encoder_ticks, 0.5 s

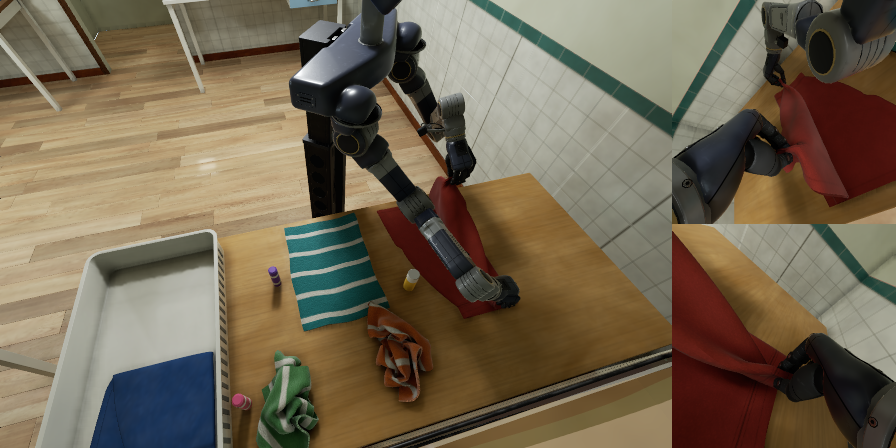R joints -1 46 53 62 12 -87 -84, 600 -303 863, 13 11 -99, 76 63 17, 1, tips 15 36 125, 21 53 126, 4 52 126, -13 47 122, -28 49 110. L joints 11 39 -58 122 25 -102 14, 371 -23 1005, 10 9 -99, -64 77 0, 0, tips 13 -39 124, 17 -54 126, 4 -54 126, -12 -47 122, -27 -49 109. Torso joints 616. Base. Camera 327 -839 1733, -26 54 -80, 91 42 -1
2041,2567,2650,2753,2184,1053,1091,1,15,36,125,21,53,126,4,52,126,-13,47,122,-28,49,110,2172,2494,1387,3434,2338,893,2210,0,13,-39,124,17,-54,126,4,-54,126,-12,-47,122,-27,-49,109,616,0,0,2048

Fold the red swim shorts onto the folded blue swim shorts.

2041,2566,2650,2754,2184,1053,1091,0,19,68,110,19,33,117,5,41,121,-12,47,121,-28,49,110,2171,2495,1387,3434,2338,892,2211,0,19,-70,109,20,-35,118,5,-44,121,-12,-47,122,-27,-49,109,616,0,0,2048
